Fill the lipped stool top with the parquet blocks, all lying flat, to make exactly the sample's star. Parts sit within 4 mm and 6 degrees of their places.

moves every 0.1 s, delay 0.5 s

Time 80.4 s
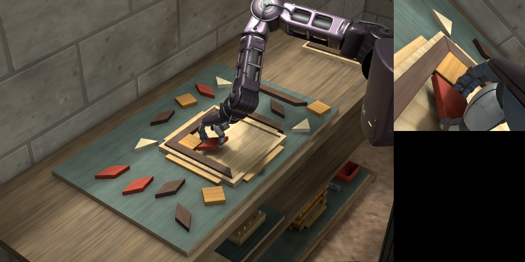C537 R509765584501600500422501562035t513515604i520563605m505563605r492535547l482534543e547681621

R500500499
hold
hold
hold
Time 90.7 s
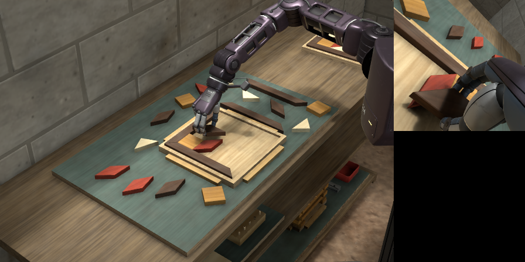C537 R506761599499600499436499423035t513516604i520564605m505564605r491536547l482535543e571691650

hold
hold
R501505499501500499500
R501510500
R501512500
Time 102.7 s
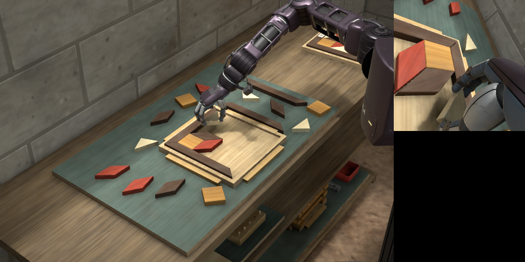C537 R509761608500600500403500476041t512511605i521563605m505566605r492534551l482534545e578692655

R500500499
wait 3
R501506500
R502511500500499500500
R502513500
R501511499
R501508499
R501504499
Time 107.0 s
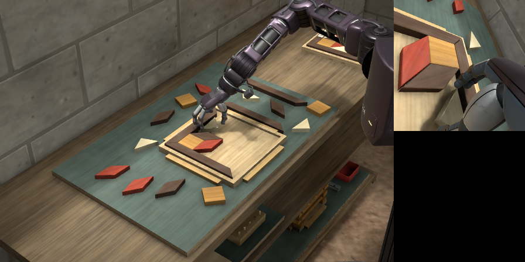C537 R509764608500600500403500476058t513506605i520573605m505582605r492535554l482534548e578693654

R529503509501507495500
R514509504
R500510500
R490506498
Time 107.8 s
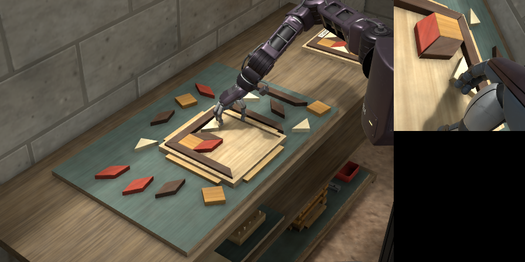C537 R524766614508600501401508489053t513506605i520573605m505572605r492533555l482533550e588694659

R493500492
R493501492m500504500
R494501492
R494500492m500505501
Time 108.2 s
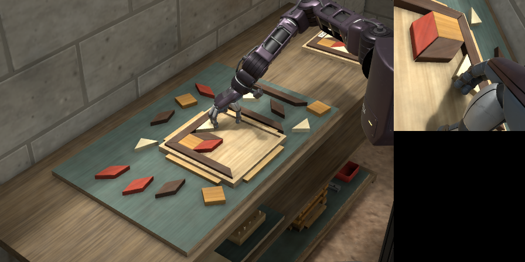C537 R519767613509600501401509488053t513506605i520573605m505572605r492533555l482533550e584694658

R494500493m500506501
R495500495
R497501497m499507500
hold
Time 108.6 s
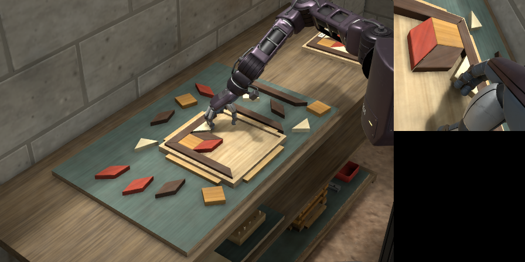C537 R516767611508600501401508488052t513506605i520572605m505569605r492533555l482533550e581694656

R500501499m499508500
R503501500
R504497500m500508501
R504491500m500507501
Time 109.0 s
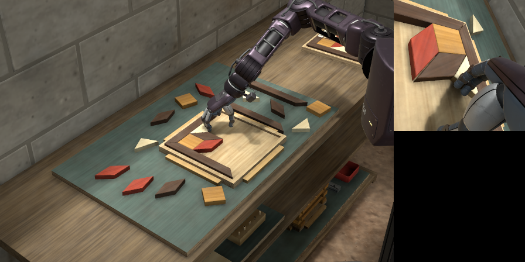C537 R514766608508600501401508488052t513506605i520572605m505570605r492533555l482533550e578694654

R503489500
Rm500497500
R501498499m501495500
Rm501495500
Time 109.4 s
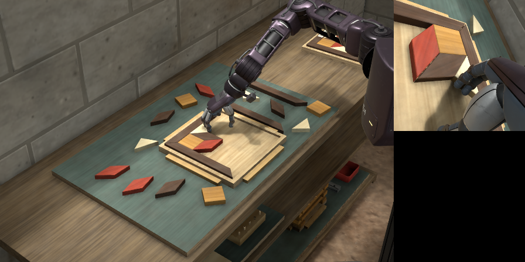C537 R515767608508600501401508488053t513506605i520572605m505572605r492533555l482533550e578694654

hold
R499496505t500502500i500499500
R497491516500499501500t500507500i500497500m500498499r500501498l500501499
R494488530500497502500t500502500i500499500r500501500l500501500
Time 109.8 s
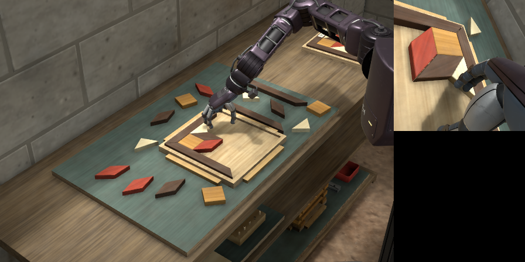C537 R516764608508600501401508488056t513506605i520572605m505578606r492533555l482533550e580693655

R492488543500496502500t500506500i500497500m500496499r500500499l500500499
R491490550500496502500t500499500i500499500m500498500r500500501l500500501
R490493552500496502500
R490496552500495502500r500500501
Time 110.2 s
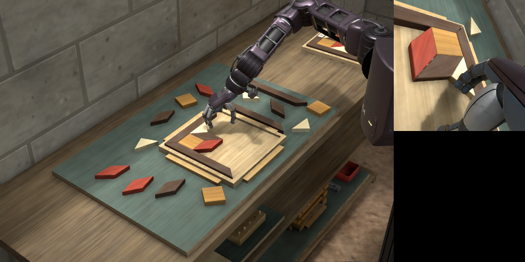C537 R515763610508600501401508488053t513507605i520572605m506573606r492533555l482533550e581692656

R490499552500495503500e505498503
R490502551500495503500t500499500
R489504551500495502500
R490507548500495502500
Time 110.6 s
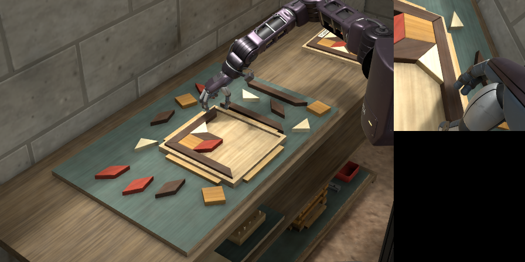C537 R512758628506600501402506483045t513511605i520569605m506570605r492534555l482533550e590691660

R492507540500496502500
R495508530
R496507519501498501500
R498505510
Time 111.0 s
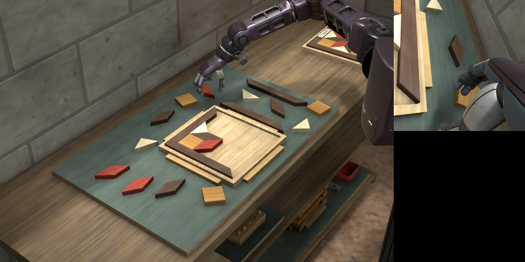C537 R507758647503600500403503477047t513510605i520569605m506570605r492534556l482533550e591691660

R499502504
hold
R501499499
hold
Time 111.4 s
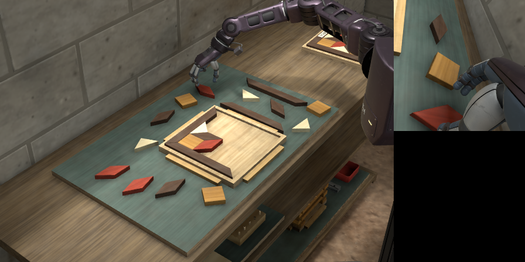C537 R504762666501600499404501472047t513509605i520569605m506570605r492534556l482533550e584695658

hold
R501507498
R501515498
R500517499
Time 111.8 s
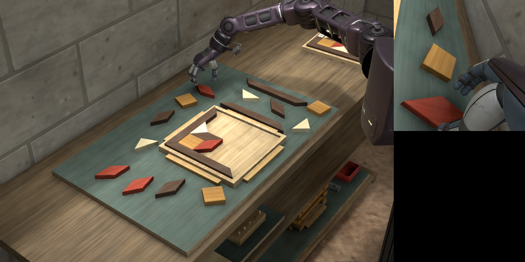C537 R503763668500600500404500471047t513509605i520569605m506570605r492534556l482533550e584696657

R500514499500500501500
R501509499
R501505498
R501502499
hold
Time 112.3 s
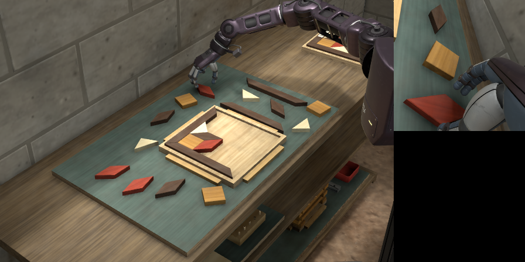C537 R503766668500600500404500471047t513509605i520569605m506570605r492534556l482533550e583698657

hold
hold
hold
hold
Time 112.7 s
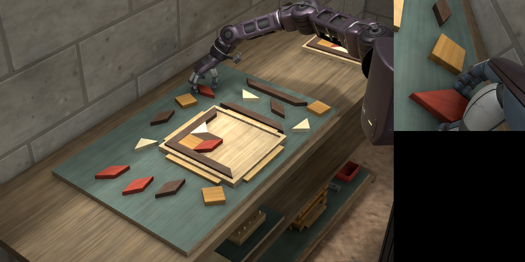C537 R503771668499600500404499471047t513509605i520569605m506570605r492534556l482533550e582700656

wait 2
Rt500510500i500490500m500490500
Rt500505500i500498500m500498500r500500499l501500499
Ri500496500m500497500r499500500l501500500
Ri500498500
Rt500505499i499495499m500496499
Rt501510498i499494499m499494499r500500498l500500498
Rt501513498i499493499m499494499
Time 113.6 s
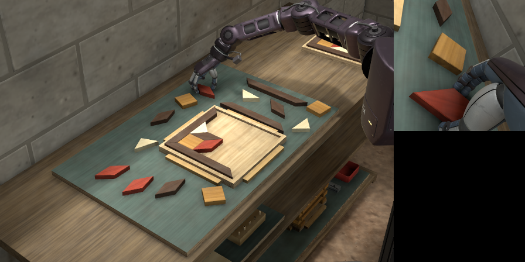C537 R503771668499600500404499471039t513513605i520565606m506565605r492534556l482533550e582700656

R501498498t501512498r501500497
R501496498m500494499l501500498
R501492499500500499500i500493499r500500498
R501485499r500500498l501500498
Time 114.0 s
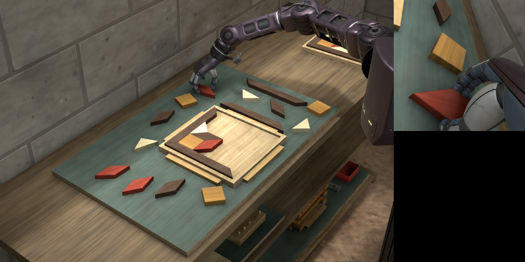C537 R503771668499600500404499471036t513515604i520563605m506564605r491534555l482533550e582700656

R500476499
R502474492t500512498m500495499r500500498l500500498
R504480481500501500500e511485507
R506486466500503500500r500500498l500500498
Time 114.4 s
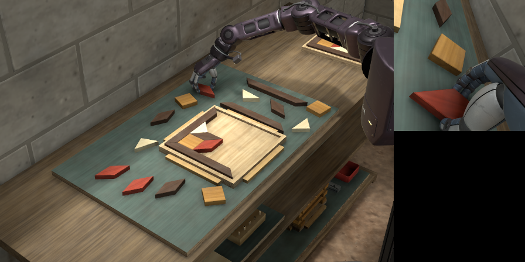C537 R503770668500600500404500471035t513515604i520563605m505563605r492534552l483533547e582700656

R508490454500504500500
R510492446500504500500
R511494445499505500500t501512498r500501499l500501499
R510496444499505500500
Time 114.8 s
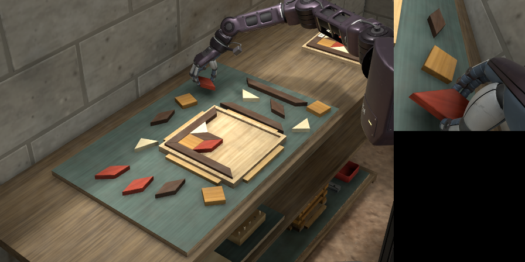C537 R504761665500600500404500471035t512515604i520563605m505563605r492534550l482533545e586694658

R510499444500505500500
R510502444500505500500
R510503445499505500500t502512498r499501499l500501499e484499495
R509504449499504500500
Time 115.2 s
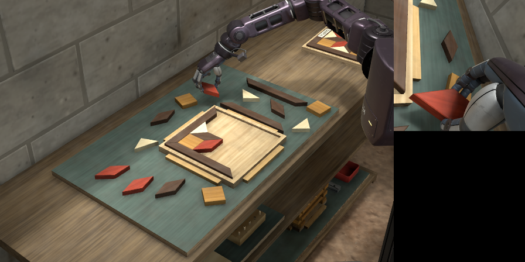C537 R507758647500600500403500476035t512515604i520563605m505563605r492534549l482533544e590691660

R507506456500503500500
R506507467500503500500
R504506478
R503504487
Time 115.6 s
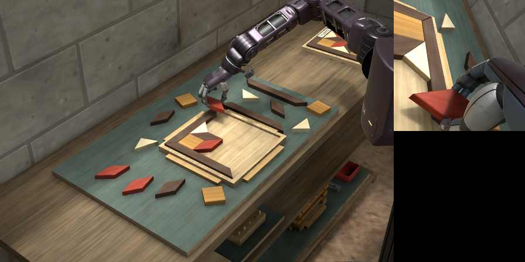C537 R512758622500600500401500484035t512515604i520563605m505563605r492535548l482535543e588691659

R501502494
hold
hold
R501499499
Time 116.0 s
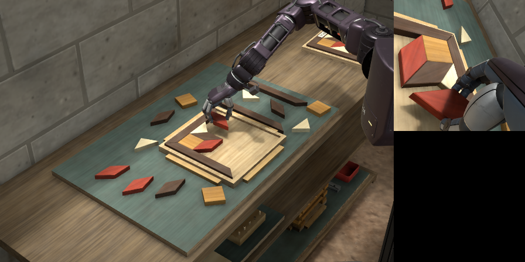C537 R514761607500600500401500488035t513515604i520563605m505563605r491535547l482535542e581692656

R501503499
R501509499500501500500
R501513500
R501512500
R501510499
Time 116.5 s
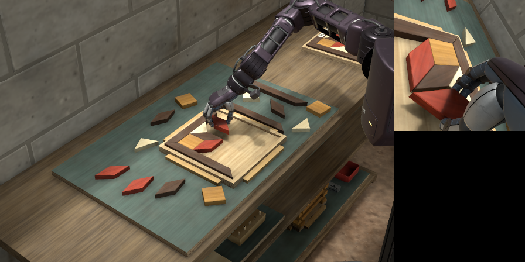C537 R514761606500600500401500488035t513515604i520563605m505563605r491535547l482535542e580692656

R500506499
R500503499
R500501499
hold
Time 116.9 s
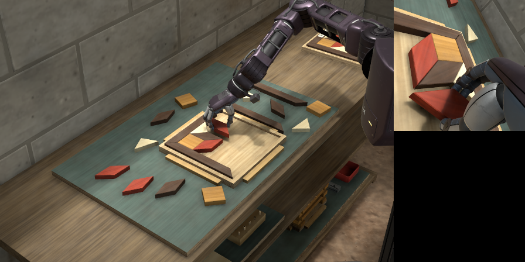C537 R515765606500600500401500488035t513515604i520563605m505563605r491535547l482535542e579694655

R501500498
hold
hold
hold
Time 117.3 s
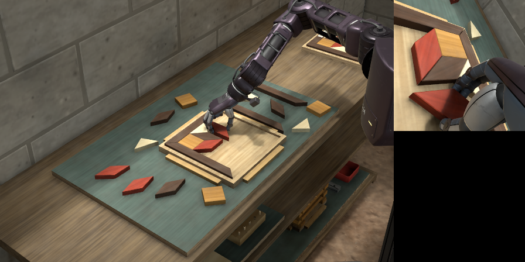C537 R514768606500600500401500488035t513515604i520563605m505563605r491535547l482535542e579695655

hold
hold
R500500500
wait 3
Rt500506499i499497499m500497499
Rt499500500i500499500m500499500
Rt500498500i500502500m500502500
Rt500496500i500505500m500505500
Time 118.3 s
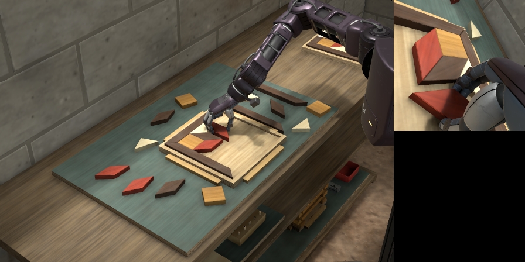C537 R515768606500600500401500488035t513515604i520563605m506563605r491535547l482535542e579695655

hold
R500500499i500503500
Rm500504500
Rm500505500
R500497499m500505501
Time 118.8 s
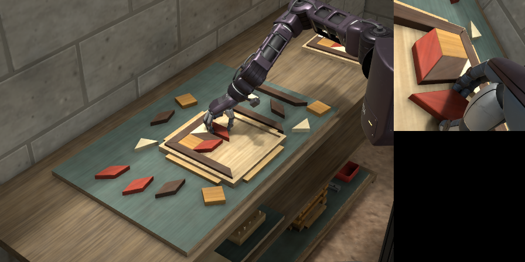C537 R515768606500600500401500488038t513513604i520564605m506563605r491535547l482535542e579695655

R500490499m500506501
R507488499500500498500i500501500m500503501r500500501l500500501
R521491499501500496500m500499500r500499503l500499503
R532496499501500494500l501497503
R534499498501500494500r500499506l500499503
R526503498500500495500
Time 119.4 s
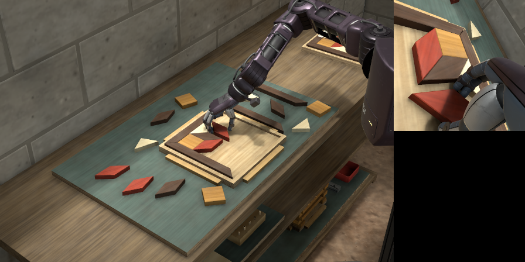C537 R515767606500600500401500489045t513510604i520568605m506569605r491535547l482535542e579695655

R513509499l500500501e503500501
R500510498r500500502l500500501
R491505497l500500501
R488502497r500500501l500500501
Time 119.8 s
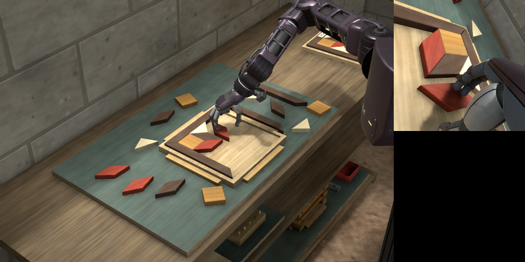C537 R522764606505600500401505489046t513510604i520568605m506569606r491534550l482534545e583694657

R488501498i500499500l501500501
R490501498l501500501
R493501498l500500501
Rm500504501l500500501
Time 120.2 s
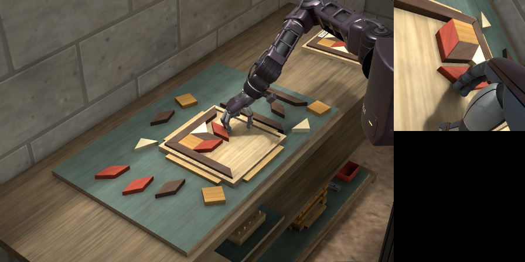C537 R528767606509600500401509489045t513510604i520568605m506567605r491534554l482533547e585694658

R497501499m500506501l500500501
R499501499i500501500m500508501
R502501499m500509501
R504498500m500509501
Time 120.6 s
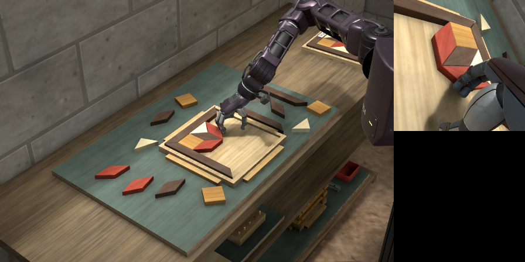C537 R524767605509600500401509489043t513510604i520568605m505565605r491534555l482533548e582694657

R504492500m500508501
R502490499m500505501
R501493499m500498500
Rm500496500
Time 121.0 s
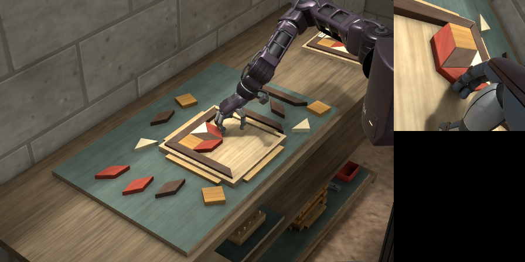C537 R524767605509600500401509489043t513510604i520568605m505565605r491534555l482533549e582694656

Rm500496499
hold
R497497504501504500500t500491500i500510500m500508500
R490491512501510501500m500509500
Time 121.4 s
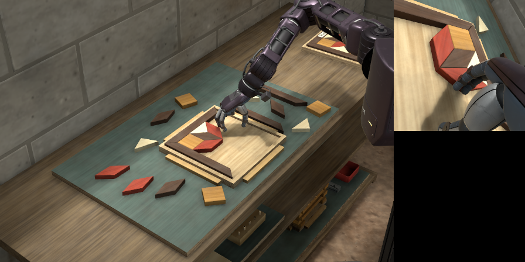C537 R525764605509600500401509489047t513510604i520568605m505573606r491534555l482533549e583693657

R481487523500517502500
R474487533500524502500
R470490539501528502500
R468493540501530503500e488495495
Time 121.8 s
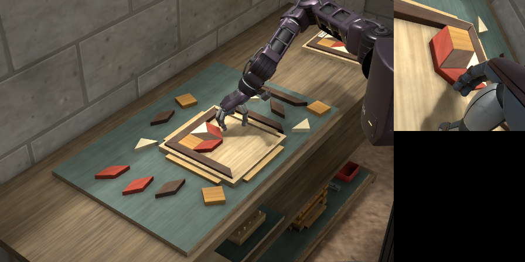C537 R525763606509600501401509491049t513509604i520570605m505570605r491534555l482533549e583693657

R467496540501530503500
R468498539502530502500
R469502540502530502500
R468505540503530502500
